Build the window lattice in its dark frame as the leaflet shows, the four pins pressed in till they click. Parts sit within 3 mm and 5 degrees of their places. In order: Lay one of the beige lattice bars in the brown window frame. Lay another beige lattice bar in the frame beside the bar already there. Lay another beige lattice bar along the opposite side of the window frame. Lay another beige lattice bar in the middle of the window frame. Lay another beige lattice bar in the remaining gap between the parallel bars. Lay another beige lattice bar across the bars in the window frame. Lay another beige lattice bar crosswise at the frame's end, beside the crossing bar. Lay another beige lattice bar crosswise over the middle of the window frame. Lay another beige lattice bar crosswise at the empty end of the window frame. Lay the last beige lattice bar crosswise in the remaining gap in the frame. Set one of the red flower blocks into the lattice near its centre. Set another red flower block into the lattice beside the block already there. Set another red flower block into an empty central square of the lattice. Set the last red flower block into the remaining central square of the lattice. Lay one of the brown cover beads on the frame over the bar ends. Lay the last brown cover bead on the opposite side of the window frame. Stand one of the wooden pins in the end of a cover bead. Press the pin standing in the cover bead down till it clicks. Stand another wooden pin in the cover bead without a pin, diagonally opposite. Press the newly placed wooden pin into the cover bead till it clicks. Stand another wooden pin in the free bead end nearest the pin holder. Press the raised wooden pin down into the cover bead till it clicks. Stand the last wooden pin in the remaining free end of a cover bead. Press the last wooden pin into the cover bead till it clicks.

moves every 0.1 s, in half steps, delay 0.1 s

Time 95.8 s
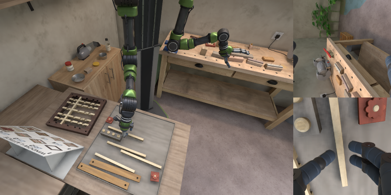C549 R478706349504599512535488593020t500481645i512518647m488518647e476636445 L677643470587542473460591512126t500575645i512426647m488426647e559635507

hold
R498504501
hold
hold
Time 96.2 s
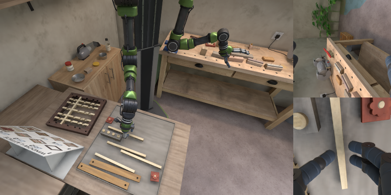C549 R479708349504599511534488593020t500481645i512518647m488518647e476636444 L677643470587542473460591512126t500575645i512426647m488426647e559635507

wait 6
R498506501
R497512502
R497520502
R498524501
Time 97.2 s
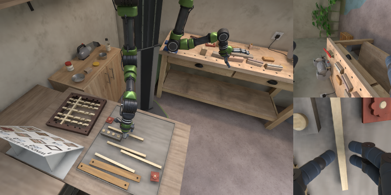C549 R478709349504599511534488593020t500481645i512518647m488518647e476635444 L677643470587542473460591512126t500575645i512426647m488426647e559635507

R498524501
R500520500500500500500
R500512503
R501506502
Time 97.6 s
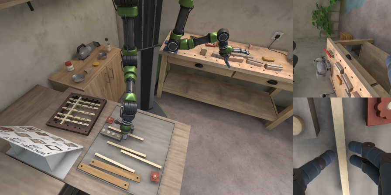C549 R478714349504599511534488593020t500481645i512518647m488518647e476635443 L677643470587542473460591512126t500575645i512426647m488426647e559635507

hold
R498500501
R498500501
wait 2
Rt500503501i500495500m500495500
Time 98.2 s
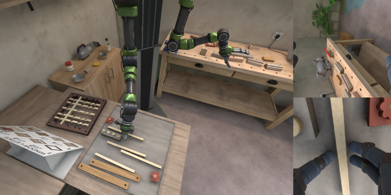C549 R478715349504599511534488593020t500481645i512518647m488518647e476635442 L677643470587542473460591512126t500575645i512426647m488426647e559635507

Rt500504501i500494500
Ri500494500m500495500
Rt500506500i500494500m500494500
Rt500501499i500499499
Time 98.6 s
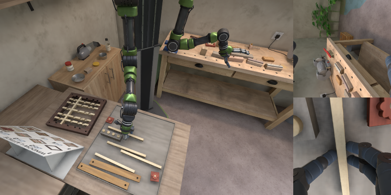C549 R478715349504599511534488593012t500484646i512513647m488514647e476635442 L677643470587542473460591512126t500575645i512426647m488426647e559635507

Rt500507497i500494497m500495498
Rt500519491i500485493m500486494
Rt500529484i500477489m500479489
Rt500531481i500474487m500476487
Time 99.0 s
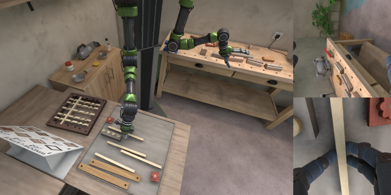C549 R478715349504599511534488593009t500486645i512512647m488512647e476635442 L677643470587542473460591512126t500575645i512426647m488426647e559635507

Rt500530482
hold
hold
R498486501
R498470501
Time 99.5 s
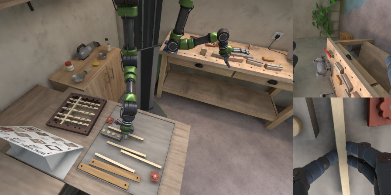C549 R478715349504599511534488593007t500488644i512512646m488512647e476635442 L677643470587542473460591512126t500575645i512426647m488426647e559635507

R491448505500504500500
R479432509500508500500
R450426521502516499500
R421432532502526499500
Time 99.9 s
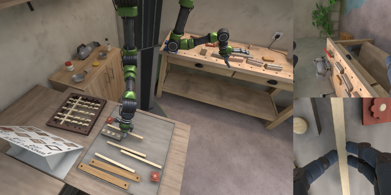C549 R477707349504599511536488593007t500488644i512512647m488512647e476636444 L677643470587542473460591512126t500575645i512426647m488426647e559635507

R397454540503534500500
R382476544501540502500
R376492546501542502500t500528484m500475487
R375498545500544500500
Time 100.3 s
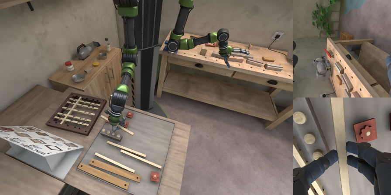C549 R461698355507599511552487584007t500488644i512512647m488512647e476636449 L677643470587542473460591512126t500575645i512426647m488426647e559635507

R375500547501542502500
R375500547501542502500
R375500547501542502500
R375500547503544500500
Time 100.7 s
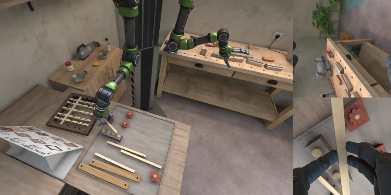C549 R440698362510599509572487568007t500487644i512512647m488512647e477636450 L677643470587542473460591512126t500575645i512426647m488426647e559635507

R373500549503544500500
R373500549501542502500
R375500547501542502500
R375500547501542502500
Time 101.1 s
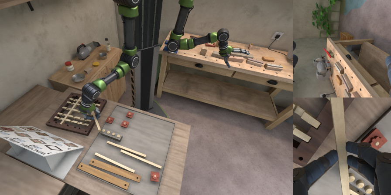C549 R418698370513599507587486547007t500487644i512512647m488512647e475636446 L677643470587542473460591512126t500575645i512426647m488426647e559635506

R373500546501542502500
R372498547501542502500
R373498546500542500500
R375498547500544500500
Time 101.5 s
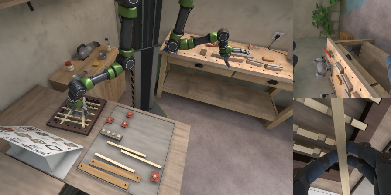C549 R396698378514599503596485524007t500487644i512512647m488512647e468635439 L677643470587542473460591512126t500575645i512426647m488426647e559635506

R375500547501544502500m500475486
R377500548501542502500
R385508544501540502500
R395518541501536502500
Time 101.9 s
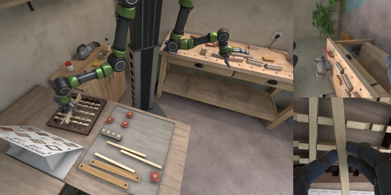C549 R375699385515599500599485498007t500487644i512512647m488512646e455632433 L677643470587542473460591512126t500575645i512426647m488426647e559635506

R416530533501528502500
R440536524501520502500
R468534515
R486526508498506501500
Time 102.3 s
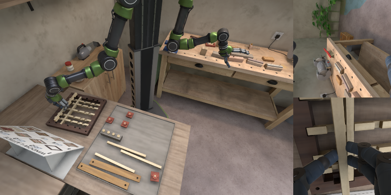C549 R359703391515599497597485480007t500487644i512512647m488512646e442627429 L677643470587541473460591512126t500575645i512426647m488426647e559635506

R498514504
hold
R501500502501500502500
hold
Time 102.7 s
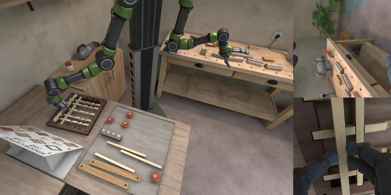C549 R357707392515599496596485478007t500487644i512512647m488512646e439626428 L677643470587542473460591512126t500575645i512426647m488426647e559635506

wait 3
Rt500527485m500474486
hold
R503496500
hold
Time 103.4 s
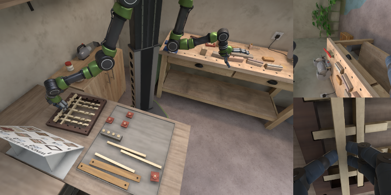C549 R357707392514599497596485478007t500487644i512512646m488512646e439626428 L677643470587542473460591512126t500575645i512426647m488426647e559635507

hold
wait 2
R502500503504498505500
R504502502506498508500
R504506502506498508500
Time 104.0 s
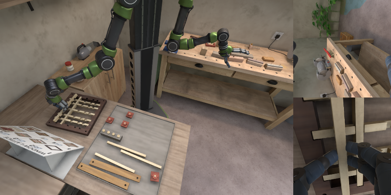C549 R357707392514599498596486478007t500487644i512512646m488512646e440626428 L677643470587542473460591512126t500575645i512426647m488426647e559635507

R503510500
R501512502
R501512502
R501510502
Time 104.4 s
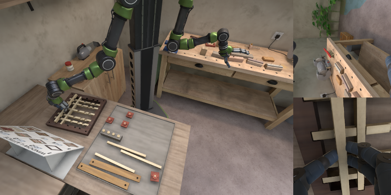C549 R357709392510599500597490478007t500487644i512512646m488512646e440626428 L677643470587542473460591512126t500575645i512426647m488426647e559635507

R501510502
R501510502
R501510502
R501510502
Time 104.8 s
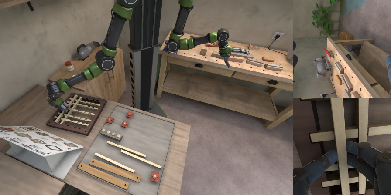C549 R357711392510599500597490478007t500487644i512512646m488512646e440626427 L677643470587542473460591512126t500575645i512426647m488426647e559635506

R501512502
R501512502
R501510502
R502506503
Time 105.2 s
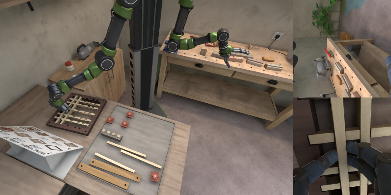C549 R357713391510599500597490478007t500487644i512512646m488512646e439625427 L677643470587542473460591512126t500575645i512426647m488426647e559635506

Rt500527486i500474486m500474485
hold
hold
Rt500514494i500486495m500486494
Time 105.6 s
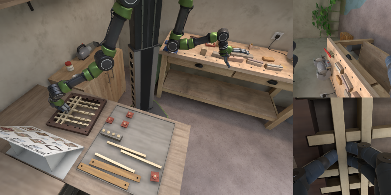C549 R357714392510599500597490478008t500487645i512512646m488511646e439625427 L677643470587542473460591512126t500575645i512426647m488426647e559635507

R500500503t500500499i500500501m500500501
Rt500499499i500502500m500502500
Rt500498500i500503500m500503500
Rt500497500i500503499m500503499
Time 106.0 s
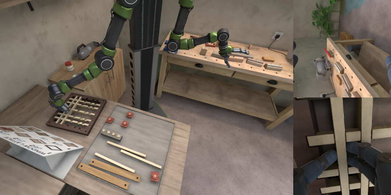C549 R357714392510599500597490478012t500485644i512514647m488514647e439625427 L677643470587542473460591512126t500575645i512426647m488426647e559635507

hold
R501498502i500502500m500502500
Rm500503500
R501496502t500497501m500503501
R501494502
R501486502t500497500i500502500
R501474502t500497500i500501500m500502501
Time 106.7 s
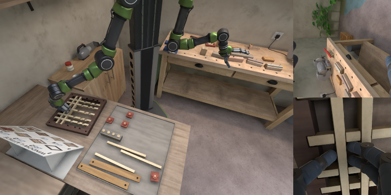C549 R357714392510599500597490478016t500483645i512516647m488516646e439625427 L677643470587542473460591512126t500575645i512426647m488426647e559635506

R506460495500498500500t500499500i500501500
R520448484500492500500t500501501
R544454463500482500500t500501501
R573470441499470498500
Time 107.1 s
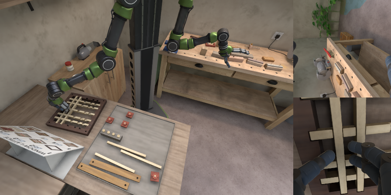C549 R358708391510599501597490480019t500481645i512517647m488517647e442627428 L677643470587541473460591512126t500575645i512426647m488426647e559635507

R594488422499462498500
R602496413499458498500
R605498410499458498500
R603498411499456498500t500499500
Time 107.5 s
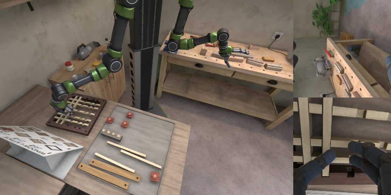C549 R372705378510599503599490500019t500482646i512517647m488517647e451630429 L677643470587542474460591512126t500575645i512426647m488426647e559635507

R603498411499456498500
R603498411497456500500
R603500411498458497500
R605500413498458497500
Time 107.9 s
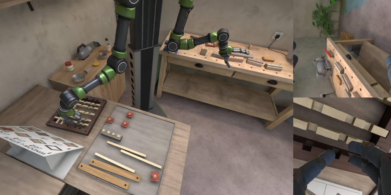C549 R390704363509599505596490526020t500481646i512517647m488517647e459632428 L677643470587542474460591512126t500575645i512426647m488426647e559635507

R603498411498458497500
R603498411499456498500
R603498411499456498500
R603498411499458498500
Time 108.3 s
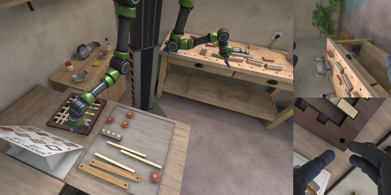C549 R409705347509599507586489550020t500481646i512517647m488517647e462632425 L677643470587542474460591512126t500575645i512426647m488426647e559635507

R603498411498458497500
R603498411498458497500
R603498411499456498500
R603498411499456498500
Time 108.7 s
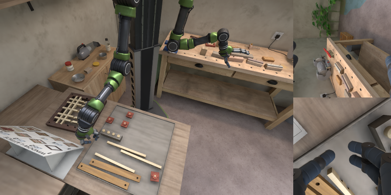C549 R427705331507599509570488570020t500481646i512517647m488517647e465630418 L677643470587542474460591512126t500575645i512426647m488426647e559635507

R600498414499458498500
R597498419500460497500
R584502429499466498500
R568510444499472498500
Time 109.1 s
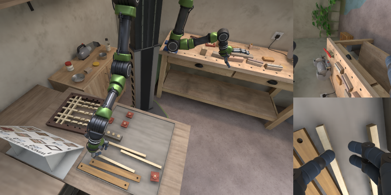C549 R444705316505599511550488586020t500481646i512517647m488517647e468626407 L677643470587542474460591512126t500575645i512426647m488426647e559635507

R549516462499480498500
R527518479
R513514490499494498500
hold
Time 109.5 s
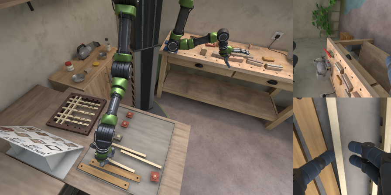C549 R454707308504599512537487592020t500481646i512517647m488517647e469622399 L677643470587542473460591512126t500575645i512426647m488426647e559635507

hold
hold
hold
hold
R500506503
